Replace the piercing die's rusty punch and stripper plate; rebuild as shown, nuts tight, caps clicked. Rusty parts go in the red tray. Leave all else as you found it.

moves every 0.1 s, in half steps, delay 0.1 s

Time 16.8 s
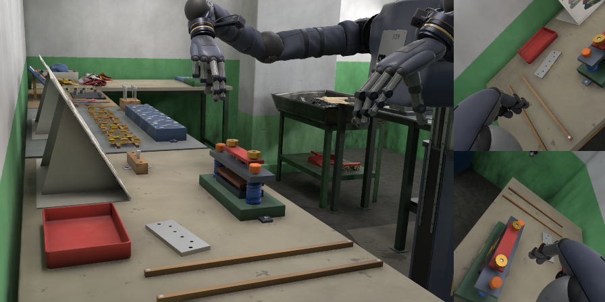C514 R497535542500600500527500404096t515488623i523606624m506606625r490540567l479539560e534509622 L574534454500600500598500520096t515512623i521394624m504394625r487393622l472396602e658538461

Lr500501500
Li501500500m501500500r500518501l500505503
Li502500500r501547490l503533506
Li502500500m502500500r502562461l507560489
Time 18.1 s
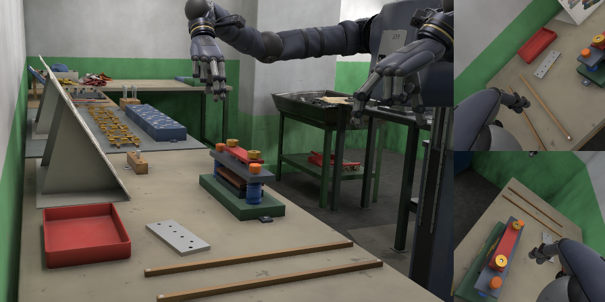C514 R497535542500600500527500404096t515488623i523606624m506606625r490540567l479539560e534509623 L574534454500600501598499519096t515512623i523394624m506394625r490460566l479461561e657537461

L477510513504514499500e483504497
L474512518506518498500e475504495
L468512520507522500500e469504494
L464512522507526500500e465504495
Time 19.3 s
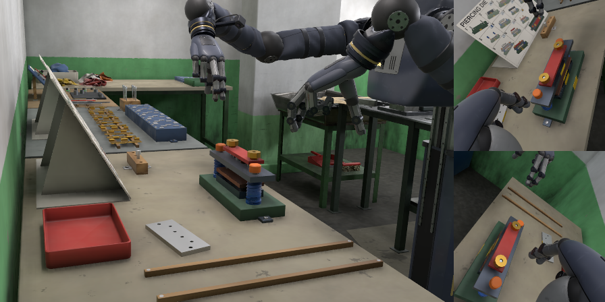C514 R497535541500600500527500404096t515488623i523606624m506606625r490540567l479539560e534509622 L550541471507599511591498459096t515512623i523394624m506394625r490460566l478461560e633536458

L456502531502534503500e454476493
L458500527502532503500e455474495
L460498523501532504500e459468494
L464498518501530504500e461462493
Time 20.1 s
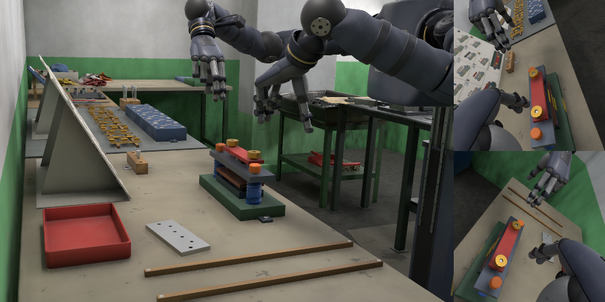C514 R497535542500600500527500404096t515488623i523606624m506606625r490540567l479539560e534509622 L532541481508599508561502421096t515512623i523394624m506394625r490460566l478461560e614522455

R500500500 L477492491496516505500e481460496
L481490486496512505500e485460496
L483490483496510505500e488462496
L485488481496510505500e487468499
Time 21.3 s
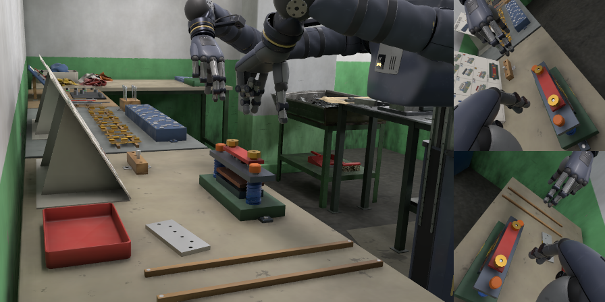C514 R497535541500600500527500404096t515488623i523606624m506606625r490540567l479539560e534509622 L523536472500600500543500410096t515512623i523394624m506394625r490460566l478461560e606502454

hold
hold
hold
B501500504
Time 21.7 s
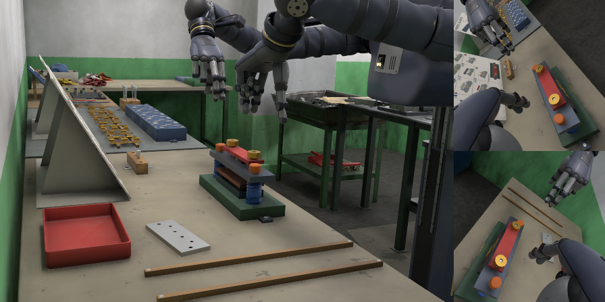C514 R497535541500600500527500404096t515488623i523606624m506606625r490540567l479539560e534509622 L523535471500600500543500410096t515512623i523394624m506394625r490460566l478461560e607502454

B505500517
B511500535
R501502494 L501502494 B515501550
R499502491500498500500 B518501559
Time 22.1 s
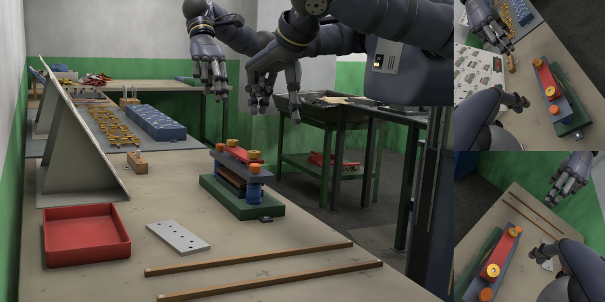C514 R497535531500600500533500406096t515488623i523606624m506606625r490540567l479539560e530509616 L529535463500600500550500413096t515512623i523394624m506394625r490460566l478461560e611502452

L502502496500500500500 B519501562
R502498499 B519501560
R502498503 B516501553
B512501539
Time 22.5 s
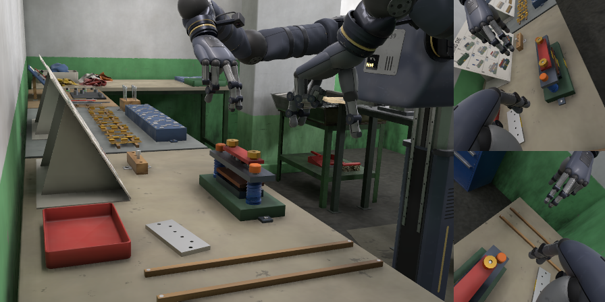C514 R503535501500600500551500414096t515488623i523606624m506606625r490540567l479539560e520509592 L547536440500600500565500424096t515512623i523394624m506394625r490460566l478461560e630502446

L499498503 B507500522
R499498506 B505500506
R497498509 L497496507 B513500498
L496498505 B527500495
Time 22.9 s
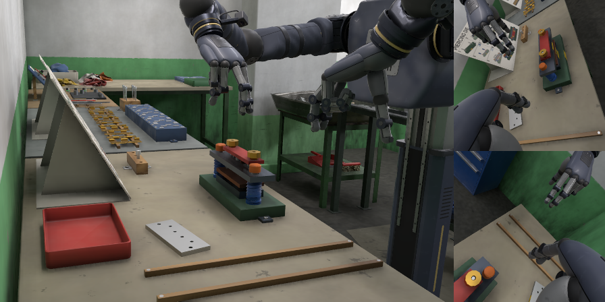C514 R505535493500600500556500417096t515488623i523606624m506606625r490540567l479539560e516509581 L552535434500600500569500428096t515512623i523394624m506394625r490460566l478461560e637502444

B541500494
B549500493
B553500493
B550500493
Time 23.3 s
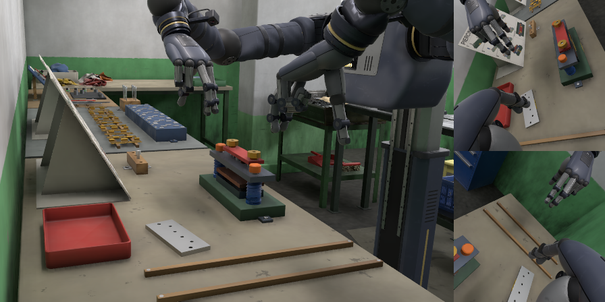C514 R487536486500600500555500416096t515488623i523606624m506606625r490540567l479539560e501509576 L533536426500600500568500427096t515512623i523394624m506394625r490460566l478461560e621502436

R505496504 B543500493
B531500495
B516500497
hold
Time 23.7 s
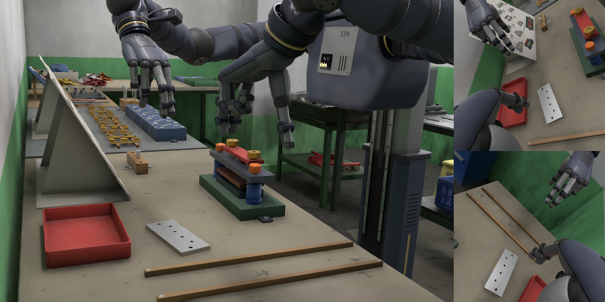C514 R470536480500600500553500415096t515488623i523606624m506606625r490540567l479539560e485509568 L515536420500600500567500426096t515512623i523394624m506394625r490460566l478461560e602502427

hold
hold
hold
hold
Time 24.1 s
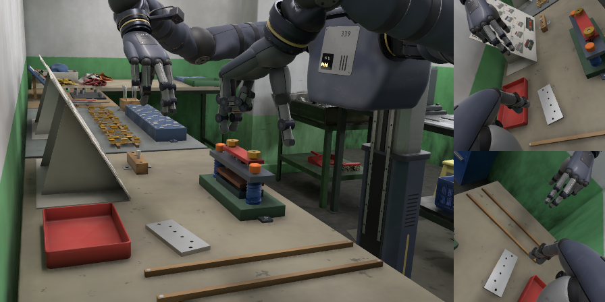C514 R471535480500600499553500415096t515488623i523606624m506606625r490540567l479539560e484509568 L516535420500600500567500426096t515512623i523394624m506394625r490460566l478461560e600502427

R507508517500514500500t500505501i500492501m500495500 L499508523500492500500t500495501i500508501m500505500
R524512542500528500500t500512501i500485501m500488500 L505512553500482500500t500488501i500515501m500512500
R536518563500540500500t500512501i501486501m500488500 L509514576500476500500t500488501i501514501m500512500
R541522574500548500500t500513500i501489500m500488500 L508518592500472500500t500487500i501511500m500512500
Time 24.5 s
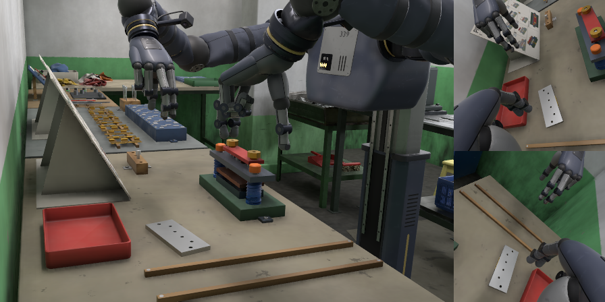C514 R474537485500600500540500408085t515496624i523594626m506598625r490540567l479539560e481514576 L516538427500600500573500432084t515504624i523406626m506402625r490460566l478461560e605503426

R543526577499552498500t500512500i500491500m500488500 L504526597500468500500t500488500i500509500m500512500
R546526577501554497500t500506500i500496500m500490500 L505528599501468502500t500494500i500504500m500510500
R550528580502556499500t500505500i500496500m500495500 L508528599501466502500t500495500i500504500m500505500
R551528581502558499500t500503500i500499500m500499500r500500499l500500499 L507526602502466499500t500497500i500501500m500501500
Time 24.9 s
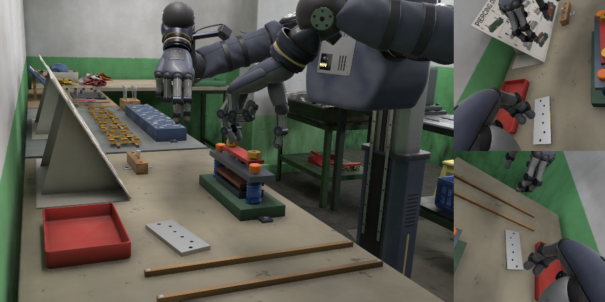C514 R484543503500600500500500400061t515508624i524584626m506584625r490540567l479539560e478524598 L517543449500600499587500451061t515492624i524416626m506416625r490460566l478461560e615504427

R550526582501558497500t500513499i499494499m500496499r500500498l500500498 L506526603502466499500t500487499i499506499m500504499r500500498l500500498e494502499
R545528583501558497500t500501500i500499500m500499500r500500499l500500499 L504526604501466502500t500499500i500501500m500501500r500500499l501500500e482504498
R545528579502556499500 L504528601500466500500r500500501e460512498
R544526574502554499500t500495500r500500501l501500501 L505526596502468499500t500505500r500500501l500500501
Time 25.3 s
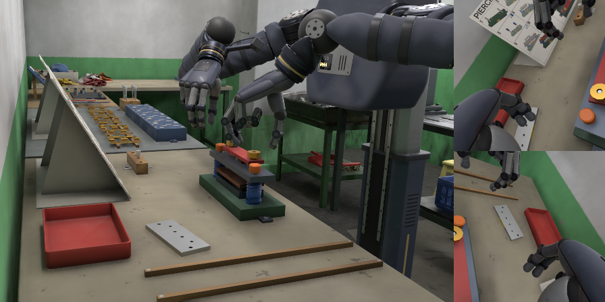C514 R494549521500600499457499410052t515515624i523581625m506582625r490540565l478539559e480530614 L519549472500600500597500476052t515485624i523419625m506418625r490460565l479461559e614505427

R535522561502544499500 L503520578502474499500i500499500
R526516545503532501500 L503516557500480500500
R516508523503518501500 L503510532500488500500
hold
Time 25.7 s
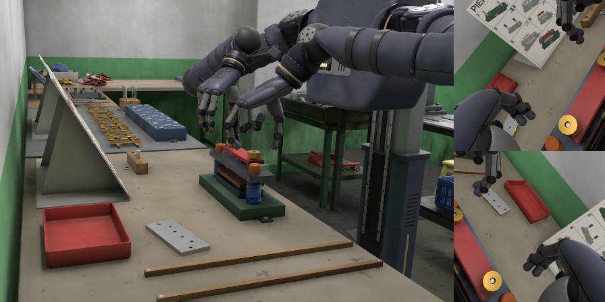C514 R502553533500600499432499427056t515511624i524582626m506583625r490540566l479539560e483535618 L520554487500600500600500493056t515489624i524418626m506418625r490460566l478461560e602509427

R502500499
hold
R500500500t500503500i500497500m500497500 Lt500497500i500502500m500503500
R500512500t500506500i500495500m500490500 L498510501t500494500i500510500m500510500
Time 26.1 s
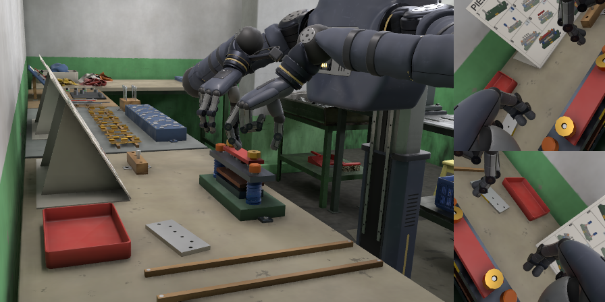C514 R502554533500600500431499427056t515511624i524582626m506583625r490540566l479539560e483536618 L520554488501600500600499494056t515489624i524418626m506418625r490460566l478461560e601510427

R500528500502500499500i500495500m500495500 L498526501i500505500m500505500
R501538502t500505500i500495500m500495500 L501538502501500502500t500495500i500505500m500505500
R503540501t500504500i500495500m500497500 L503542501t500496500i500503500m500503500
R502538499 L503538501
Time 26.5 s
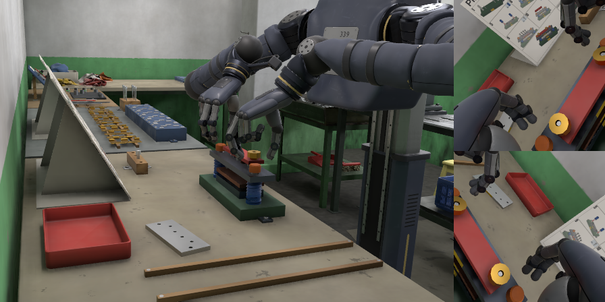C514 R502560533500600500431500427043t515518624i524575626m506575625r490540566l479539560e484538619 L520560488500600501600500494043t515483624i524425626m506425625r490460566l478461560e601513428

R500532500t499500500m500499500 L500530500t499500500m500501500
R499518503t500509499i499495499m500495499r500501499l500500499 L500518500t500491499i500505499m500505499r500500498l501500498
R501506502t500499500i500499500m500499500r500501500l500499500 Lt500499500i500501500m500501500r500500499l501500500
Rt501507499i500496499m500496499r500500499l500500499 Lt501492499i500504499m500504499r500500499l500500499
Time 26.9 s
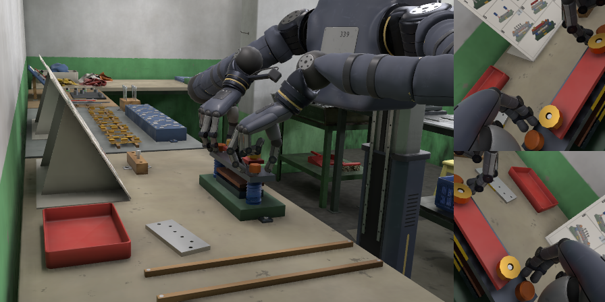C514 R502566533500600500431501427033t515523624i523570625m506571625r490540566l479539559e487541622 L520565488500600501600500494033t515477624i524430625m506430625r490460565l479461559e602516428

Rt500498500i500502500m500502500r500500501l500500501 Lt500502500i500498500m500498500r500500501l500500501
Rt500500501i500498500m500498500 Lt500500501i500502500m500502500
R500500500t500502501i500497501m500496501 L498500501t500498501i500503501m500504501
Rm500496500 L498502501m500504500
Rt500505500i500495500m500495500 Lt500495500i500505500m500505500
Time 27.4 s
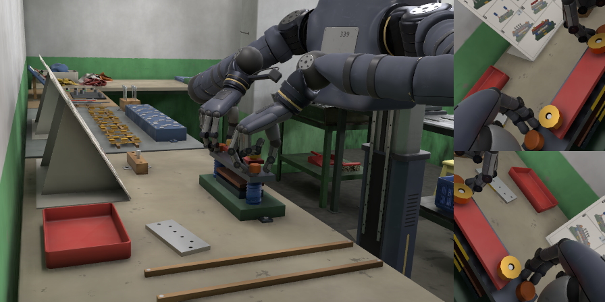C514 R502566533500600500431500427029t515524624i524568626m506568625r490540566l478539560e487541622 L520565488500600501600500494028t515475624i524432626m506433625r490460566l479461560e602516428

Rt500505500i500494500m500495500l500500499 Lt500495500i500506500m500505500
Rt499505500i500494500 Lt500495500i500506500
Rt500505500i500494500m500495500 Lt500501500i500506500m500505500
Rt500503499i500497499m500498499 Lt500499500i500502500m500501500
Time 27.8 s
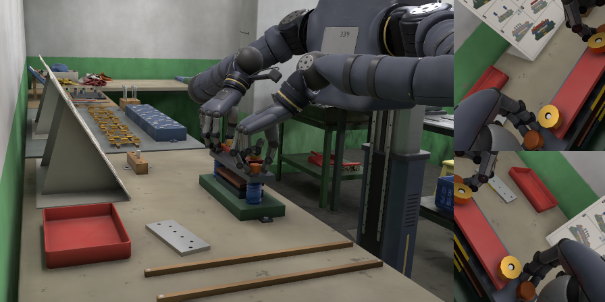C514 R502566533500600500431500427019t515529625i524562626m506563626r490540566l478539559e487541622 L520566488500600501600500494019t515472625i524438626m506438626r490460566l479461560e602516428

R501502502t501515495i499492497m500493497r500500498l501500499 Lt500488497i499506498m500505498r500500499l500500499
Rt503527490i498486495m500488494r500500497l501501497 Lt502475491i498511495m500509495r500500497l501500497
Rt503531487i497484494m499485493r500500497 Lt503466485i497516493m499514493
R500496500r500500497l501500497 L500496500t503468486r500500497l501499497
R500492500t503530487i496483493m499484492r500500497l501500498 L500490500t503469487i497517494r500500497l501500497
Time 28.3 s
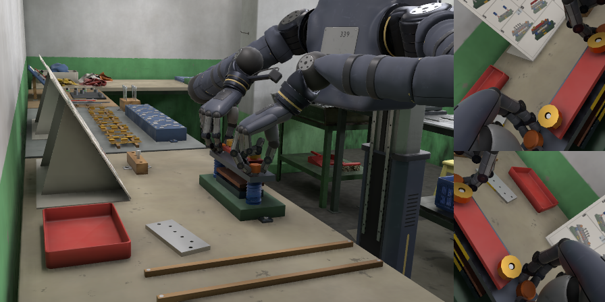C514 R502566533500600500431500427015t516532624i525561626m506562625r490540564l479540557e487541622 L520566488500600501600500494015t516469624i524439625m506439625r490460564l479461557e602516428

R498488501m500484493r500500497l500500498 L497488499m500514493l500500498
R500488500t502524491i497486495m501487495r500500497l500500498 L498490501r500500497l500500498
R500490500t501520493i498487496m501489496l500500498 L500490500
R500490500m501489495r500501497l500501498 L500490500r500499497l500499498
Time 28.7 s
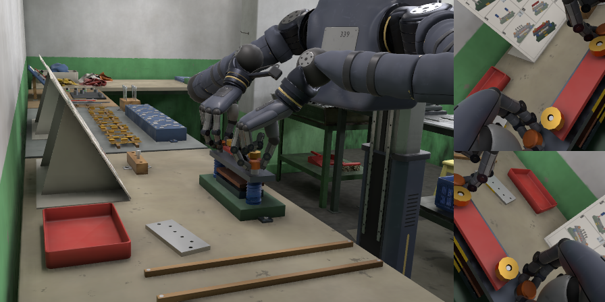C514 R502564533500600500431500427014t516532624i524561625m505562625r490540560l479540554e486541621 L520564488500600500600500494014t516468624i525440626m504439625r490460560l479461555e602515428

R500484500l500501498 L500482500
R500474500e489482491 L500474500
R491460508i497488495r500501498l500501499 L501458487t502470487i496517493r500499499l500499498
R480448521 L502448472
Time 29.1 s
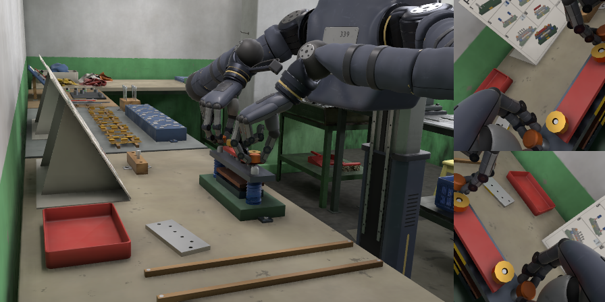C514 R502560533500600500432500427015t515531624i525560626m506562625r490541557l478541552e485538620 L520560488500600501600500494014t516468624i525440626m504439625r490459558l479460553e602513428

R466478538 L502478450
R451524553t502522492i497489496r499502499 L502526428r499499499
R450560554t502524491i497488496m500488495 L502558428e550498502
R454576546t503527490i497486495m500487494 L501574438
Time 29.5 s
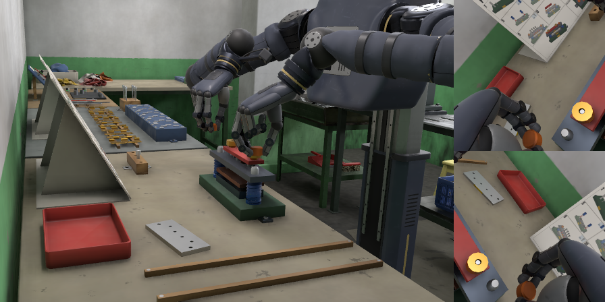C514 R495556541500600500431500427015t515531624i524560625m506562625r490542556l478542551e485534631 L520556477500600501600500494014t515468624i524440626m504439625r490458557l478459551e610509427

R463584538t503529488i497484494m499485493 L501584446
R468588532t504531487i497483493 L501590453
R480584521500500500500 L501586470
R492576510 L501576487
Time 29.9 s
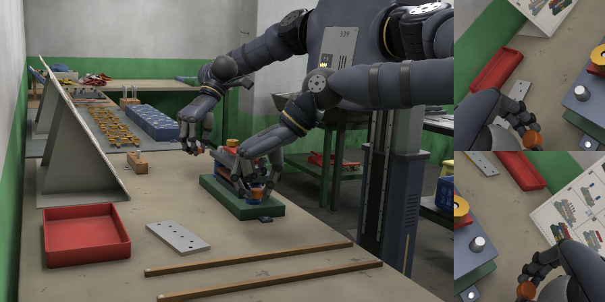C514 R487575550500600501432501427014t515532624i525560625m505562625r489543556l478542551e493535648 L520574465500600501600500494014t515468624i524440626m504439625r490458556l478459551e616512428

R498558504 L501558497
R501538502 L500538500
R500520500 L501518502
hold
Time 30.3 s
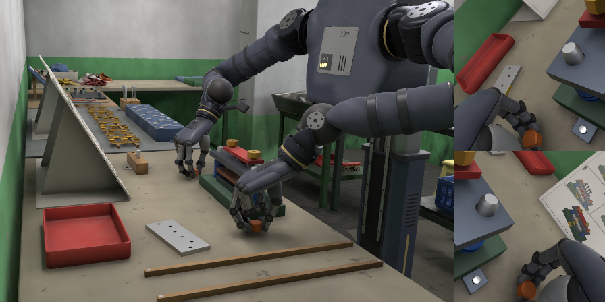C514 R485588552501600501432501427014t515532624i525559625m505562625r489543556l478542551e497538651 L520588463500600501600500494014t515468624i524440626m504439625r490458556l478459551e615517429

hold
Rm501484492 L500504500
hold
hold
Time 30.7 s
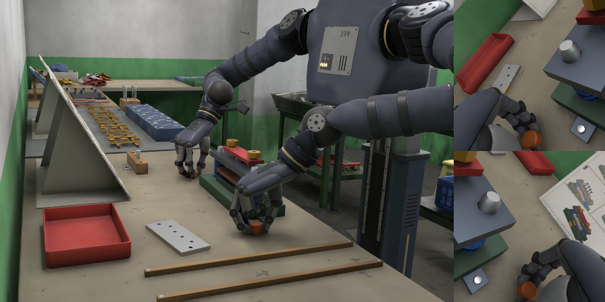C514 R485588551500600500432500427013t515532624i525558625m505562625r489543556l478542551e498538651 L520588463499600501600501494014t515468624i524440625m504439625r490458556l478459551e615517429

Rt502519494i497491497m499490496 L500506500t502481493i498510496m501509496
R501508502t500503499i499498499m499498499 Lt500497499i500502499m500502499
Rt500499500i500501500m499501500 Lt500501500i500499500m500499500
Rt500497500i500502500m500502500 Lt500502500i500498500m499498500
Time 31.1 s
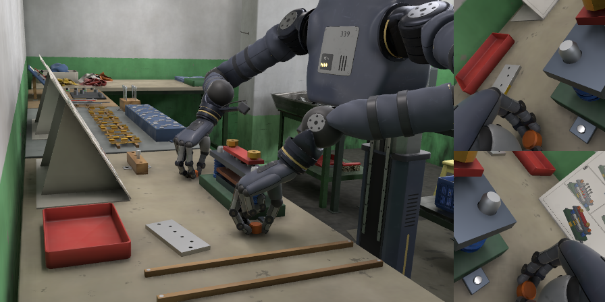C514 R485588551500600500432500427014t515531624i525559625m506563625r489543556l478542551e498538651 L520588463499600501600501494015t514469624i524439625m505438625r490458556l478459551e615517429

Rt500496500i500503500m500503500 Lt500503500i500497500m500497500
R500504500t500494500i500508500m500506500r500499501l500499501 L502504499t500506500i500493500m500494500r500501501l500501501
R500484500t501484500i501519500m501516500l500500503e492488498 L502486499t501516501i500483500m501484500r500503503l501502503
R500456500t501482500i499521500m501518500r500498506l500499503 L501462497t501527500i501472499m501476500r500501506l501502505
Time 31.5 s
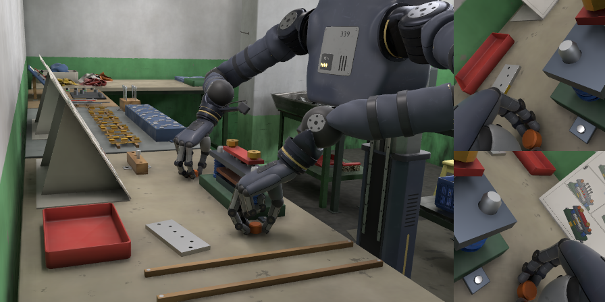C514 R486588551500600500432500427020t515529624i525562625m505566625r490543556l478541551e498538651 L520588463499600501600501494021t514471623i524436625m504435625r490458557l478459551e615517429

R502426496t500490500i498511500m501508500r500499504l501497504 L504436495t501521500i499478499m502481500r500500505
R509408492t500499500i498501500m500499500r500498507l501498505 L514426493500496500500t500510500i499490500m501491500r500501503
R516404481500506500500l500500503 L531434481500478500500i499500501m501498500r500500502l500500502
R523410470500512500500i500498500r500500504l501501503 L548446467500460500500t500499500r500500502
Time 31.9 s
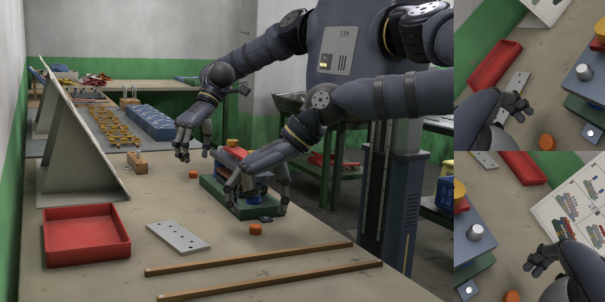C514 R486574550500600500431500427051t515514624i524580625m506579625r490541562l478539556e493534649 L522576462500600500600500495070t515496624i524410625m506412625r490460562l479461556e619512428

R533422453502514499500r500500502l501500502e456504401 L555458460500454500500r500499503l500500502
R544438440502518499500e459510373 L555464460500456500500r500500502
R553458429502522499500e469512353 L543474468500466500500r500500502l501500502
R559474423500524500500e475488347 L530482480499478498500
